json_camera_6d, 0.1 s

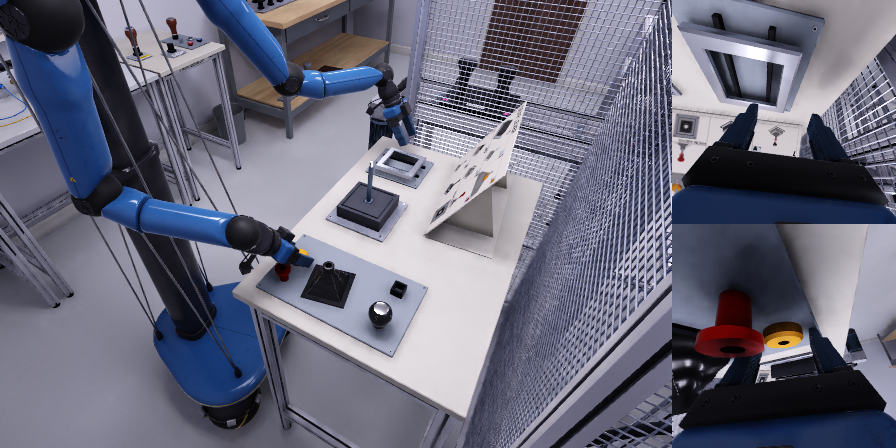R -99 79 1035, 47 27 84, -68 -51 53, 68. L 248 -302 1353, 44 81 39, 51 -58 63, 70. Base. Camera 786, 0 -73 -68
{"right": {"position": [-0.099, 0.079, 1.035], "rotation": [-0.570, 0.820, 0.055, -0.678, -0.507, 0.533], "gripper": 0.068}, "left": {"position": [0.248, -0.302, 1.353], "rotation": [-0.741, 0.078, 0.667, 0.509, -0.583, 0.633], "gripper": 0.070}, "base": [0.000, 0.000, 0.000]}

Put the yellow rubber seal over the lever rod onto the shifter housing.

{"right": {"position": [-0.099, 0.079, 1.035], "rotation": [-0.570, 0.820, 0.055, -0.677, -0.507, 0.533], "gripper": 0.040}, "left": {"position": [0.248, -0.302, 1.353], "rotation": [-0.741, 0.078, 0.667, 0.509, -0.583, 0.633], "gripper": 0.070}, "base": [0.000, 0.000, 0.000]}
